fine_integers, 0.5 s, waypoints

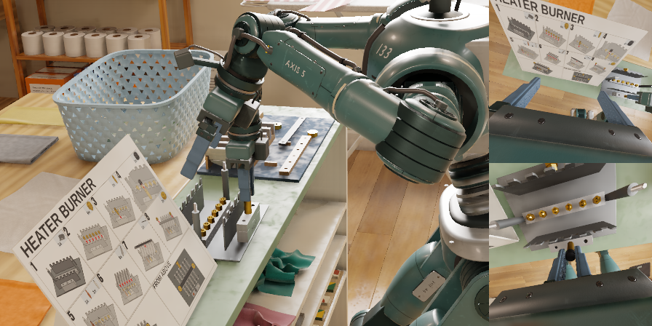R 386 13 92, 1 1 -100, -8 -100 -1, 17. L 385 336 313, 47 -3 -88, -7 -100 -1, 110. Base. Camera 88 1441 792, 19 -90 -40, -98 -18 -5
38633,1285,9204,-31326,1296,-111,1718,38540,33620,31321,30358,-1079,7599,11000,0,0,0

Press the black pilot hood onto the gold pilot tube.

38739,1269,9134,-31329,1280,-111,0,38630,33630,31336,30364,-1078,7583,11000,-3,0,0
